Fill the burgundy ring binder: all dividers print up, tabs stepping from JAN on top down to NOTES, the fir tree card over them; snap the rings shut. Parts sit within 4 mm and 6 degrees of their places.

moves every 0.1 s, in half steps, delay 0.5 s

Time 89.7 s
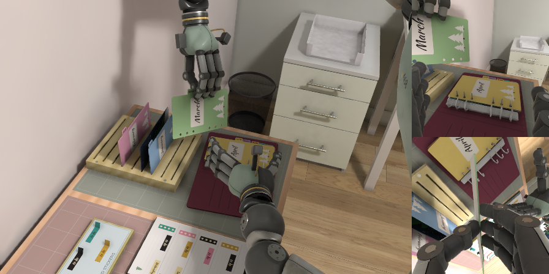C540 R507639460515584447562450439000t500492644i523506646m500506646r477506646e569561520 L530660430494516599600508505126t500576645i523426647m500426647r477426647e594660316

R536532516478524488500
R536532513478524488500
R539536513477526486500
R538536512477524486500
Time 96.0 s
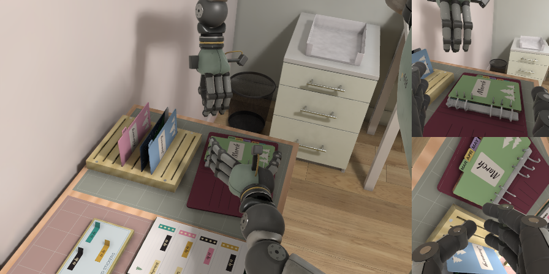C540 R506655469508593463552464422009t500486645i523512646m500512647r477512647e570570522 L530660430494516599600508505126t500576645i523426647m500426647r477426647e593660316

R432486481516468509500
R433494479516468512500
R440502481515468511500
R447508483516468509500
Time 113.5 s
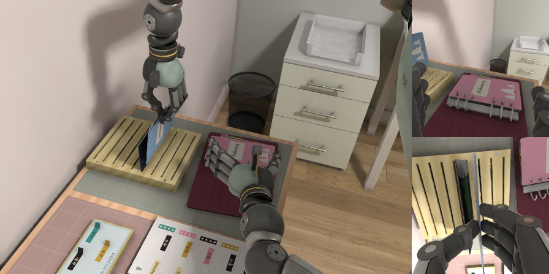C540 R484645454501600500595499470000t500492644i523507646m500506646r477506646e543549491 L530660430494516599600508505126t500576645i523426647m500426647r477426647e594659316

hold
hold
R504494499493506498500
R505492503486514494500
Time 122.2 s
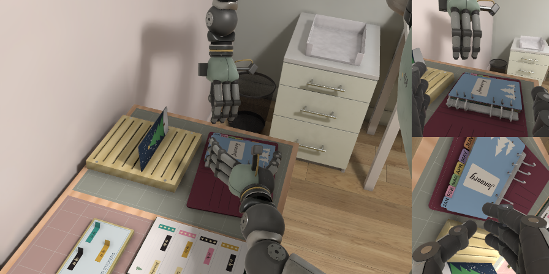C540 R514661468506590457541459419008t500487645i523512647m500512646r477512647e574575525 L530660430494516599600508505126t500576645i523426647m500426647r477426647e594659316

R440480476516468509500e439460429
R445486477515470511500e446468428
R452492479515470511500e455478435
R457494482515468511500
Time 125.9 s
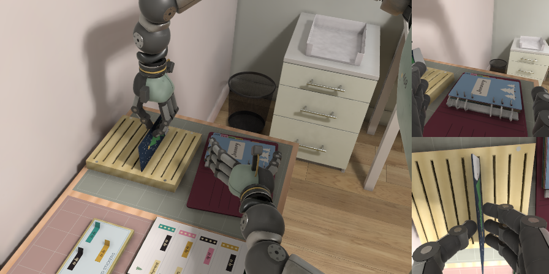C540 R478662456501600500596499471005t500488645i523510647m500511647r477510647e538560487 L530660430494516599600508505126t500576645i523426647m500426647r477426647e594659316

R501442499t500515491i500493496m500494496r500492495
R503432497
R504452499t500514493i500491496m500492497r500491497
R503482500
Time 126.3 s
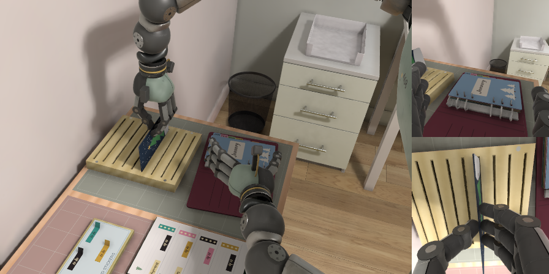C540 R478661456501600500596499471000t500491646i523507647m500507647r477507648e538560488 L530660430494516599600508505126t500576645i523426647m500426647r477426647e594659316

hold
hold
hold
hold
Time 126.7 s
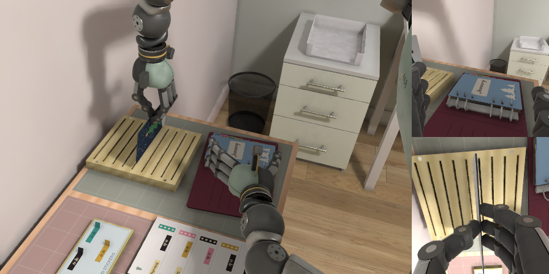C540 R478649456500600500596500471000t500493644i523507646m500507646r477506646e540553488 L530660430494516599600508505126t500576645i523426647m500426647r477426647e594659316

R504494499495508497500
R505492503488514492500
R510492508482520489500
R512492508478522488500
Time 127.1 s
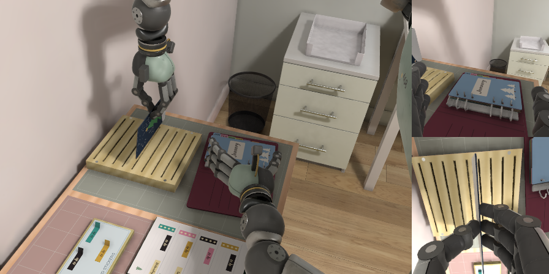C540 R478649456501600500596499471000t500492644i523507646m500506646r477506647e540553488 L529660430494516599600508505126t500576645i523426647m500426647r477426647e594659316

R519492510477524486500e512506522
R525492513477524486500e516496523
R530494513477524486500
R533498513478524488500
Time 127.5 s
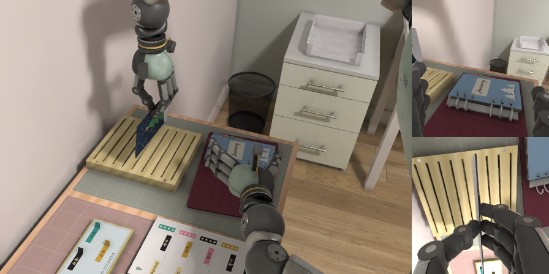C540 R479648456506599491592492462000t500492644i523507646m500506646r477506647e541555490 L530660430494516599600508505126t500576645i523426647m500426647r477426647e594659316

R536500516478524488500
R540502518477526486500
R546504518477524486500
R547506517477524486500
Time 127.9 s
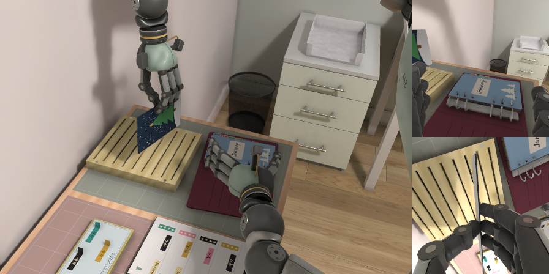C540 R483646458512596475583477450000t500492644i523507646m500506646r477506647e545556497 L530660430494516599600508505126t500576645i523426647m500426647r477426647e594660316

R550508517477524486500
R551510518477524486500
R550512517477524486500
R554514516477524486500
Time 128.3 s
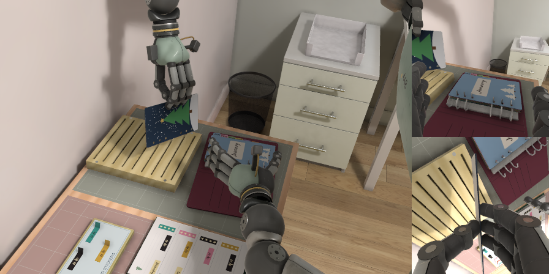C540 R492647462515588454568457440000t500492644i523507646m500506646r477506647e554562509 L530660430494516599600508505126t500576645i523426647m500426647r477426647e594660316

R554516516477524486500
R554516516477524486500
R555518513477524486500
R555522510477524486500
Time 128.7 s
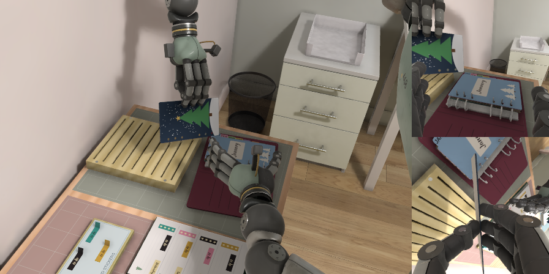C540 R501649465513578439553442438000t500492644i523507646m500506646r477506647e566570520 L530660430494516599600508505126t500576645i523426647m500426647r477426647e594660316

R553524508477526486500
R549524507478526488500
R549526504478524488500
R548528503477524486500
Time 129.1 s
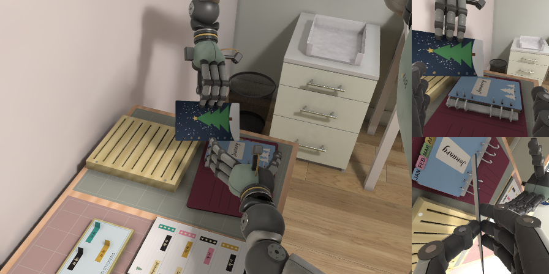C540 R513652468508564424535427442000t500492644i523507646m500506646r477506647e582578528 L530660430494516599600508505126t500576645i523426647m500426647r477426647e593660316

R543528499477524486500
R541532495478524488500
R536528495482520489500
R526520496485516492500
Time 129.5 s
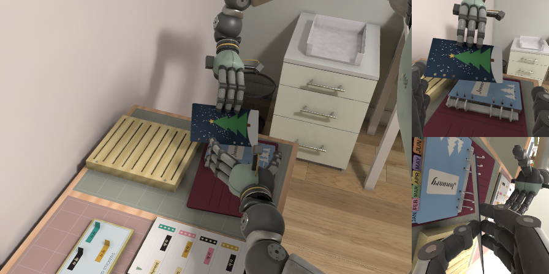C540 R524658470498550413516415451000t500492644i523507646m500506646r477506647e598584533 L530660430494516599600508505126t500576645i523426647m500426647r477426647e593660316

R513510496490510495500
hold
Ri500491496m500493497r500491495
hold
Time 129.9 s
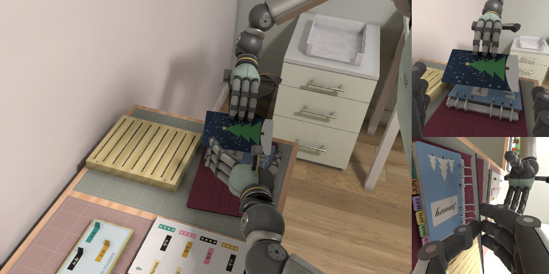C540 R534665470486534407497406466000t500492644i523507646m500506646r477506647e609588533 L530660430494516599600508505126t500576645i523426647m500426647r477426647e593660316

R503498497
hold
R502504496
R499510496503498503500
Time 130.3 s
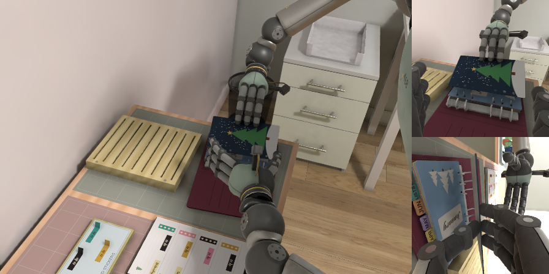C540 R535666470483530406494405470000t500492644i523507646m500506646r477506647e611589533 L530660430494516599600508505126t500576645i523426647m500426647r477426647e593660316

R499516496
R500516494503498500500
R502516496503498500500
R501514499
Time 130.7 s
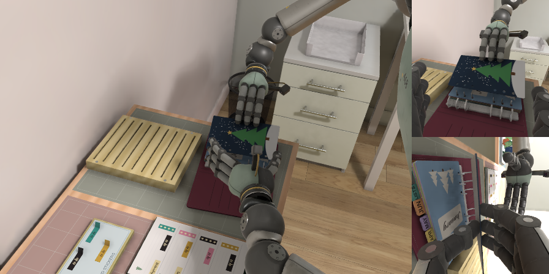C540 R535666470483530406494405470000t500492644i523507646m500506646r477505646e611589533 L530660430494516599600508505126t500576645i523426647m500426647r477426647e593660316

R501510499
hold
R501500499
hold
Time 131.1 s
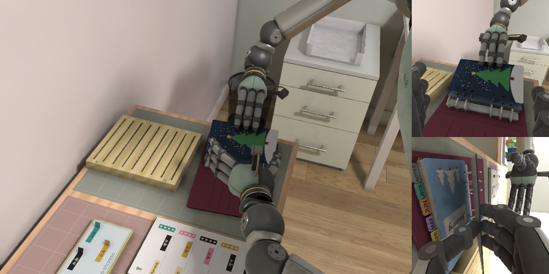C540 R535671469484532407496405468000t500492644i523507646m500506646r477506646e608591533 L530660430494516599600508505126t500576645i523426647m500426647r477426647e593660316

hold
Rt500507497i500495498m500497499r500496498
Rt500499500i500499500m500499500r500499500
Ri500501500m500501500r500501500
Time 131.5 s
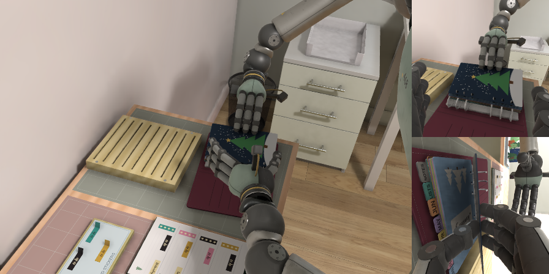C540 R535672469484532407496405468000t500492644i523507646m500506646r477506646e608592533 L530660430494516599600508505126t500576645i523426647m500426647r477426647e593660316

hold
Rt500500499i500501500m500501500r500501500
Rt500499500i500502500m500502500r500501500
Rt500497500i500503500m500503500r500503500
Rt500497500
hold
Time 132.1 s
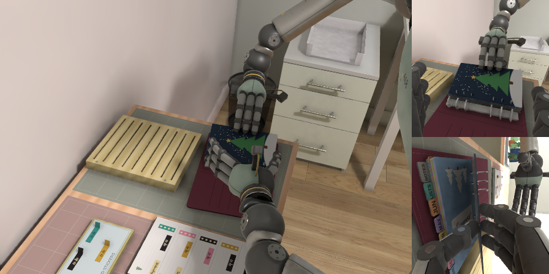C540 R535672469484532407496405468000t500490645i523508647m500508646r477507647e608592533 L530660430494516599600508505126t500576645i523426647m500426647r477426647e593660316

Rt500499500
R503500497503500500500
R503502497511502498500
R500506497520502495500
R500512497529502493500
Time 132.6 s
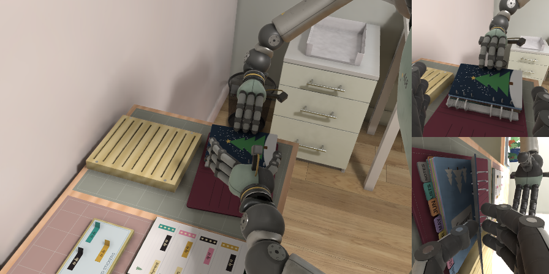C540 R535672469484532407496405468005t500487645i523511647m500510646r477510647e608592533 L530660430494516599600508505126t500576645i523426647m500426647r477426647e593660316

R501514499533502492500
R503512500534502493500
R503508506534500493500
R504500513536500492500
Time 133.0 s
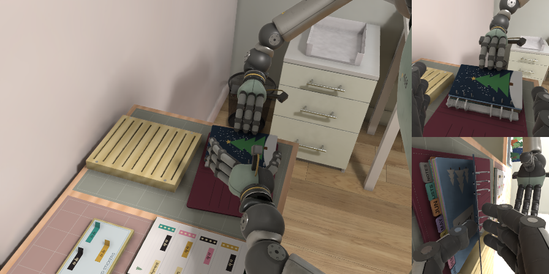C540 R535673469483538409494407463006t500487645i523511647m500511646r477510647e609590533 L530660430494516599600508505126t500576645i523426647m500426647r477426647e593660316

R503486516537500493500
R499470514536500495500
R498464513532500493500i500501500m500501500r500502500
R497466508524500494500
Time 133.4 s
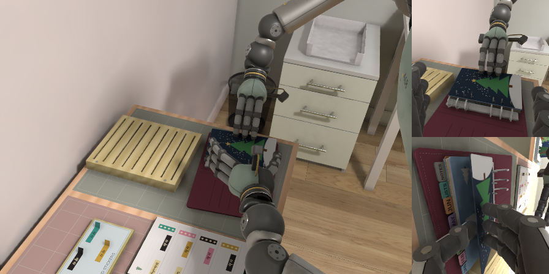C540 R535677470485559421489419442006t500487645i523511647m500511646r477510647e609587534 L530660430494516599600508505126t500576645i523426647m500426647r477426647e593660316

R497476503514498498500t500499500
Rm500501500
R501496499501500499500
hold
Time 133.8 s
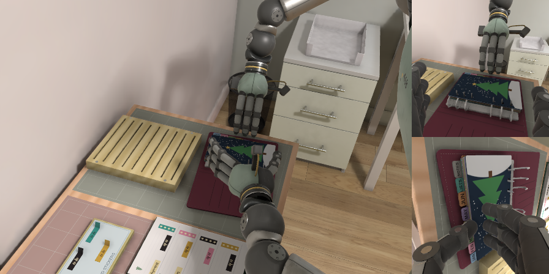C540 R535674474488579439485438423006t500487645i523511647m500511646r477510647e610583534 L530660430494516599600508505126t500576645i523426647m500426647r477426647e593660316

hold
hold
hold
R500498494
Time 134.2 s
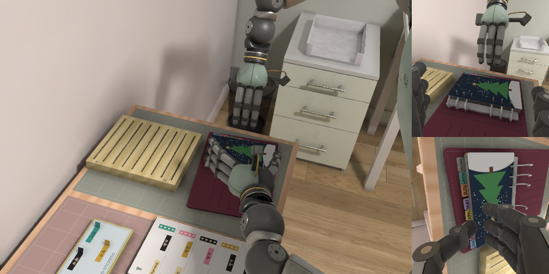C540 R535670475490584447484446417008t500486645i523512647m500512646r477512647e609582534 L530660430494516599600508505126t500576645i523426647m500426647r477426647e593660316

hold
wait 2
R500496497503500500500t500496500i500504500m500504500r500504500 L499500487493502501500
R500490494506500500500t500493500i500507500m500507500r500507500 L496502474483504502500
R496484487509500498500t500490500i500510500m500510500r500510500 L493508468474506501500
